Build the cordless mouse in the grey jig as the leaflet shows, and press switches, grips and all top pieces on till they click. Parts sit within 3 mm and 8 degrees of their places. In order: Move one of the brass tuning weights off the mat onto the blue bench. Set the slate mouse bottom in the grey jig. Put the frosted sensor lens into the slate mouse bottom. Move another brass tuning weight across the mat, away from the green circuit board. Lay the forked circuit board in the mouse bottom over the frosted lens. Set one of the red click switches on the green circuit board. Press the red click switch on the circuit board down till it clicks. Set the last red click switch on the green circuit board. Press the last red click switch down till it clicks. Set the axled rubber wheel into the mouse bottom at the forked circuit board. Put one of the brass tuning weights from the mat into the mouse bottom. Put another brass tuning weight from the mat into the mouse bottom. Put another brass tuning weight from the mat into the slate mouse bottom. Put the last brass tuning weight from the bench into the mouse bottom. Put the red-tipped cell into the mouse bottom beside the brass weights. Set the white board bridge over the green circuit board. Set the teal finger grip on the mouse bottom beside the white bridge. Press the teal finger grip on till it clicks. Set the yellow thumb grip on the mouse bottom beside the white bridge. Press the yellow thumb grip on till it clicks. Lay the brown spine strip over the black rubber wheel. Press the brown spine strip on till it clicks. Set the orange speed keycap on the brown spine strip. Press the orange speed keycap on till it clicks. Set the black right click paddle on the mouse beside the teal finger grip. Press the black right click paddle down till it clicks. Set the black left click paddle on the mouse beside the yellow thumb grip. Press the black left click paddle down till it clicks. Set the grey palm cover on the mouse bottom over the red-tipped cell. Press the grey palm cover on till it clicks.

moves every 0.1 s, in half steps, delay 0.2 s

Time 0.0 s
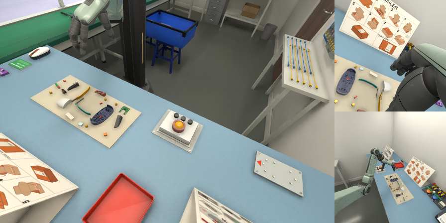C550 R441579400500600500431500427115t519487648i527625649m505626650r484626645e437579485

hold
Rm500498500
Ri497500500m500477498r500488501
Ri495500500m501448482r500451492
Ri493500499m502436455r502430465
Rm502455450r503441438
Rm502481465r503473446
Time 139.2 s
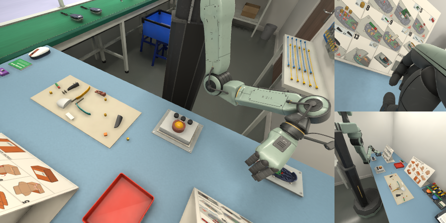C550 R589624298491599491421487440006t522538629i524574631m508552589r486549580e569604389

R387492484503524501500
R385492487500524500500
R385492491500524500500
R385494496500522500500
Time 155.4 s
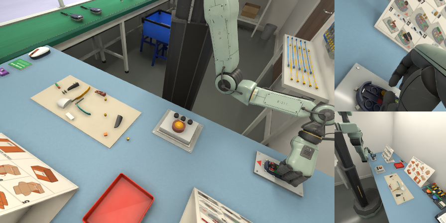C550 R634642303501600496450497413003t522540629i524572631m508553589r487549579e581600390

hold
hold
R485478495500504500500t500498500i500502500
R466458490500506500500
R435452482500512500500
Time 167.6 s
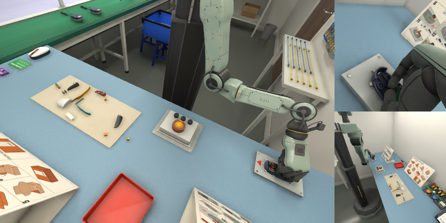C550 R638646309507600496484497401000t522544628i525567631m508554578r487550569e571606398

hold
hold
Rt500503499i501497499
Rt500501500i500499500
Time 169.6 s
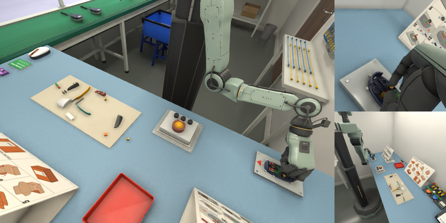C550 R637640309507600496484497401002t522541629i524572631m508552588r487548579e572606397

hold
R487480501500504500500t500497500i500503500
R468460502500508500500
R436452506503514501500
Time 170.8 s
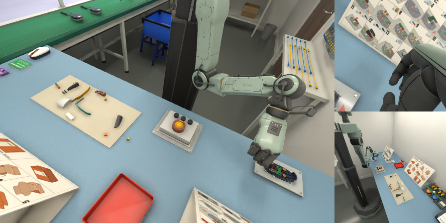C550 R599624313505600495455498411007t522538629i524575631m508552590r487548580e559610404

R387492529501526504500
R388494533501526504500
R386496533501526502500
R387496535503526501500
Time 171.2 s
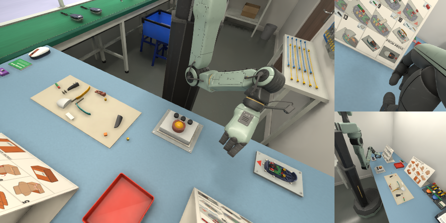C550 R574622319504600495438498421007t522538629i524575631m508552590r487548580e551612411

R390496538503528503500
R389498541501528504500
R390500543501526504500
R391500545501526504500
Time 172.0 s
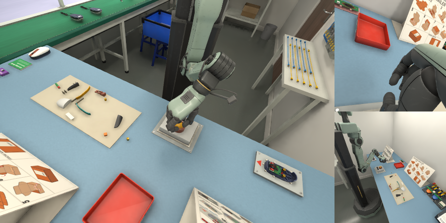C550 R523620338501600496411499454007t522538629i524575631m508552590r487548580e544612428

R400504552501526504500
R403506553501526504500
R407508553503526503500
R408508555503526503500
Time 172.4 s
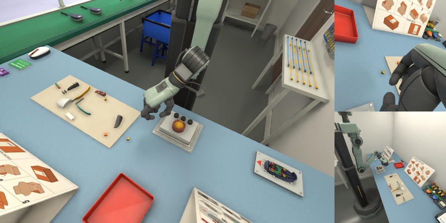C550 R500621349501600497404500472007t522538629i524575631m508552590r487548580e547612432

R405508558501526504500
R405512560501526502500
R404514563503528501500
R403516566503528503500
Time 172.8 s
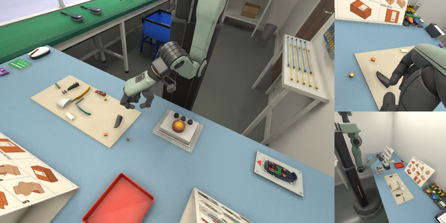C550 R483623360500600498401500488007t522538629i524575631m508552590r487548580e550612431

R404518567503528503500
R406522569503530501500
R409526570503530501500
R414536570503528503500
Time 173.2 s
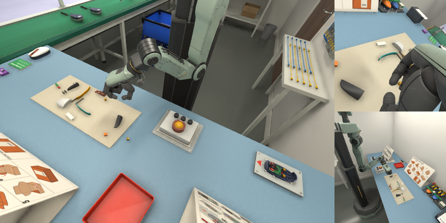C550 R459627376501600499401501512007t522538629i524575631m508552590r487548580e548612425

R417546569503528503500
R435550553503522501500
R461548532501514502500
R482536515
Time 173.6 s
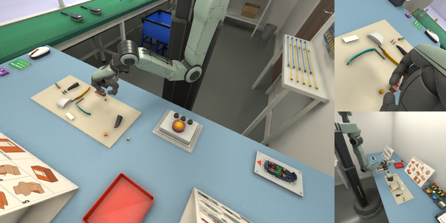C550 R441635391501600499405501532007t522538629i524575631m508552590r487548580e542612420

hold
hold
R498504501
R497518499
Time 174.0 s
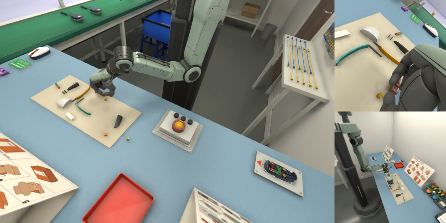C550 R437641394501600499407501536007t522538629i524575631m508552590r487548580e541612420

R499530498
R502532499
R501526502
R500518500
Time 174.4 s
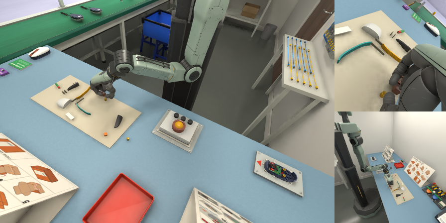C550 R437645394500600500407500536007t522538629i524575631m508552590r487548580e542612421

R500510500
R500504500
hold
R500500500
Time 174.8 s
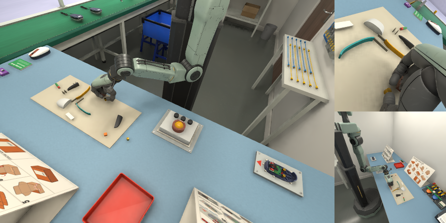C550 R437649394500600500407500536007t522538629i524575631m508552590r487548580e543612421

Rt500505500i500496500
Rt500506500i500495500
Ri500495500
Rt500503500i500495500
Rt500502500i501495500
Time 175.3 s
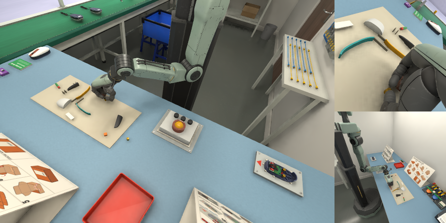C550 R437649394500600500407500536000t522542629i524571631m508552590r487548580e543612421

Rt500499500i501495500
Rt500500499i500498499
Rt500502498i500497497m500500496r500500497
Rt501504498i500499498r500500496
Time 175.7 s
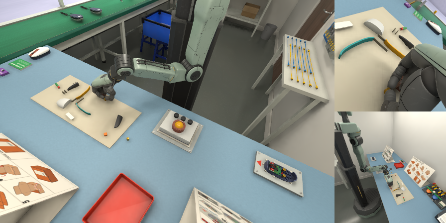C550 R437649394500600500407500536000t522543629i525567632m508552590r487548580e543612421

R500498500t501505498i501497499m500500496
R500490500m500500496r500500497
R500482500m500500496r500500497
R500472500i500496498m500500496r500500497
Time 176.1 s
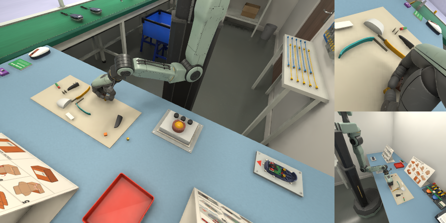C550 R437648394500600500407500536000t522544628i525567631m508553585r487548576e543612421

R500464500m500500496r500501497
R500468500
Rm500501497r500501498
hold
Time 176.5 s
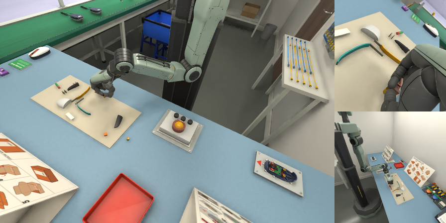C550 R437642394500600499407500536000t522544628i525567631m508553580r487549572e542612421

R500500500r500501498
hold
R505486496
R513466489500496500500
R531450471501488502500
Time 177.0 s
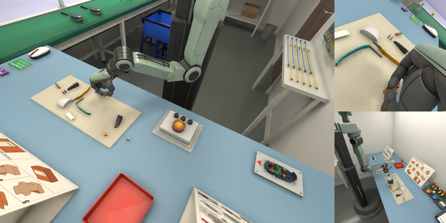C550 R437641394500600500407500536000t522544628i525567631m508554578r487550570e541612420

R559444447501480502500
R578452431500474500500
R585462426500472500500
R589470427499472498500
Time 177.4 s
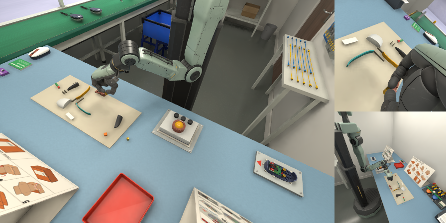C550 R444631387499600500404499528000t522544628i525567631m508554577r487550569e543612421

R592476428497472499500
R594482427497470499500
R593486430497472499500
R592488434497472499500
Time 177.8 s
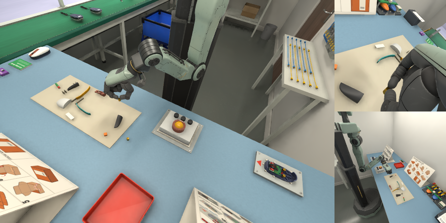C550 R464624371498600500400498507000t522544628i525567631m508554577r487550569e548612425

R591490437497472499500
R591492437497474497500
R593494440499476496500
R595494440499474498500
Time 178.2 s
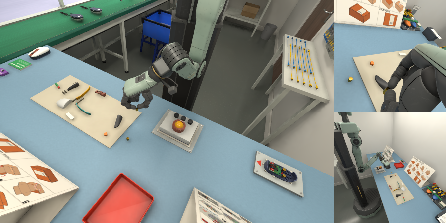C550 R484621357497600498401496486000t522544628i525567631m508554577r487550569e549612430

R597494441497474499500
R600496442497474497500
R602498443499474496500
R604498442499472498500
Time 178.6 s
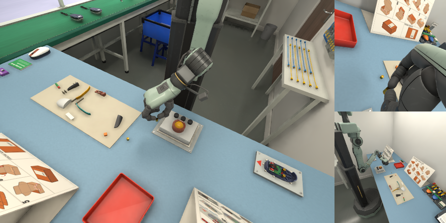C550 R505619344497600497405496468000t522544628i525567631m508554577r487550569e546612429

R607500443497472499500
R610502446497472499500
R611502448499474496500
R612502450499474496500
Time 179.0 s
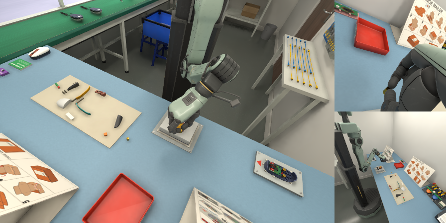C550 R525619333497600496413495452000t522544628i525567631m508554577r487550569e544612423

R612502452497472499500
R613504454497472499500
R614506458499472496500
R615508460499474496500
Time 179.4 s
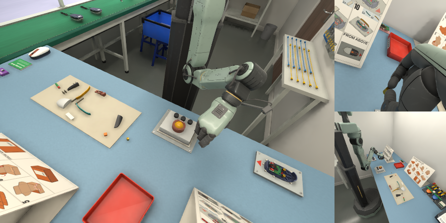C550 R553619321498600494426494433000t522544628i525567631m508554577r487550569e548612414

R616508461497474497500
R617510463497472497500
R616512468499472498500
R617514470499472498500
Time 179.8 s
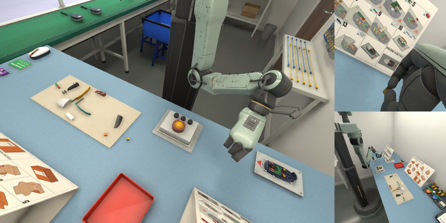C550 R578620312500600493440494420000t522544628i525567631m508554577r487550569e555611406

R618516471497472497500
R619520475497472497500
R618524478499472496500
R615528481499474496500
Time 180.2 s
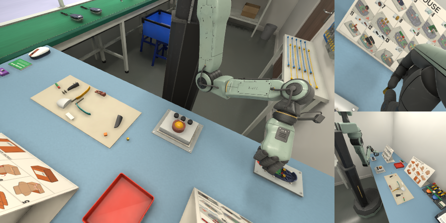C550 R604623305501600492458493409000t522544628i525567631m508554577r487550569e563608399

R609542483497474497500
R600556487497476497500
R565560492499484498500
R526554496
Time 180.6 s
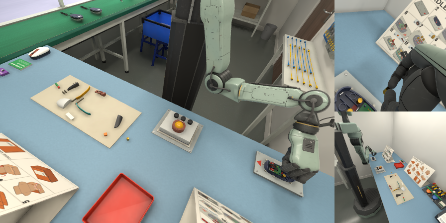C550 R629630301504600492477493403000t522544628i525567631m508554577r487550569e572605394

R506534500499498496500
hold
hold
R497510499498500501500
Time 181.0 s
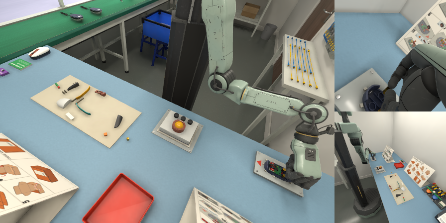C550 R638641300505600492484493402000t522544628i525567631m508554577r487550569e574604394

R497520499497500503500
R500518500
R500512500
R500508500t501503499i501496497
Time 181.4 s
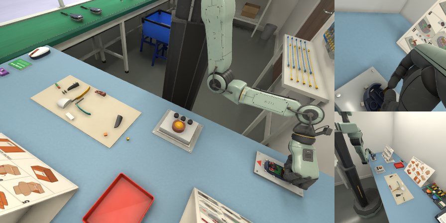C550 R637643300504599490484491402000t522544628i525567631m508554577r487550569e574604395

R500508500
R500506500
R500504500
R499504498
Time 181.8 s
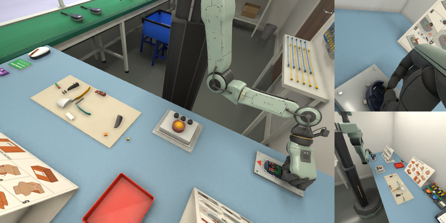C550 R638645300504599490484491402000t523543629i525567630m508554577r487550569e574604395

R499502498
hold
R500502500
hold
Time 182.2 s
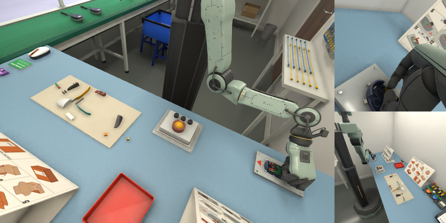C550 R638646300504599490484491402000t523543629i525566630m508554577r487550569e573604395

hold
hold
hold
hold
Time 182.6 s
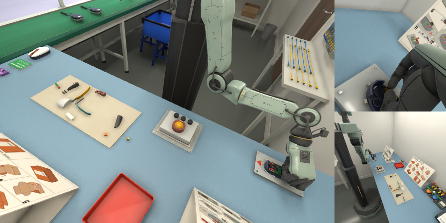C550 R638646300504599490484491402000t523543629i525566630m508554577r487550569e573604395

Rt500502499i500498499
Rt500501500i500499500
Rt500499500i500501500
hold
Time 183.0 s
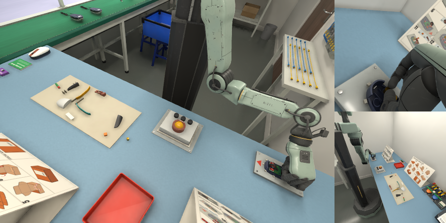C550 R638646300504599490484491402000t523543629i525566630m508554577r487550569e573604395

Rt500498500i500502500
Rt500498500
Rt500496500i500503500
Rt500495501
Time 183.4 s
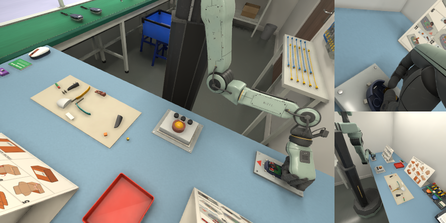C550 R638646300504599490484491402000t523543629i525567630m508554577r487550569e573604395

hold
Rt500496501
hold
R500498500
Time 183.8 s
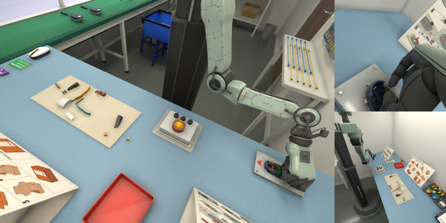C550 R638646300504599490484491402003t523540628i525570630m508554577r487550569e573604395

R500492500
R500482500t500499501
R500474500t500502500i500501500m500499504r500499503
R500472500t499503500i499501500m500500507r500499506
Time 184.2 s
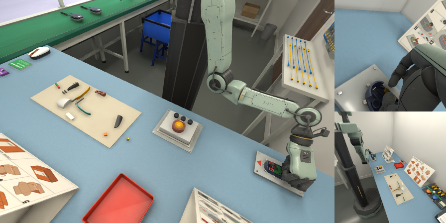C550 R638645300504599490484491402006t523537629i525570630m508554577r487550569e574604395

R500476500i499501500m500499509r500499507
R500486500t500502500m500500507r500499506
Rm500499504r500499504
Rm500500502r500500503
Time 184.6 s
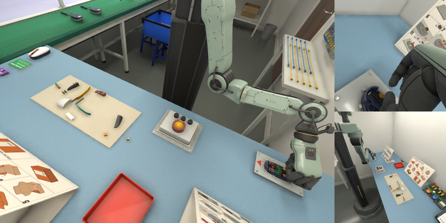C550 R638639300504599490484491402003t522540629i524572630m508552586r487549576e574604394

Rm500500502
R496494500500502500500t500498499i500503500r500500501
R484474493500504500500
R466458485500508500500t500498500
R435452472502518499500
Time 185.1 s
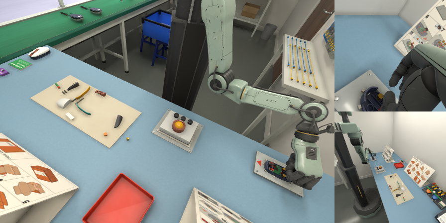C550 R637639300504599490484491402002t522540629i524572630m508552589r487549579e574604394

R408456463503524501500
R393464462503528501500
R389470468503530501500
R388476473503530501500
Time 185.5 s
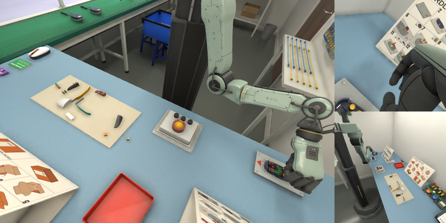C550 R627630296504599490474491404006t522538629i524575630m508552590r487548580e572603391

R385482476503530501500
R383486481503530501500
R384488487503530501500
R383490492503530501500
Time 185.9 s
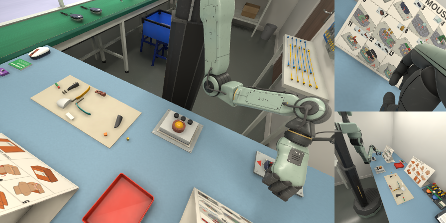C550 R599623288502600492451494413006t522538629i524575630m508552590r487548580e567604387

R383492498503532501500
R384494504503532501500
R383494509503532501500
R384496515503532501500
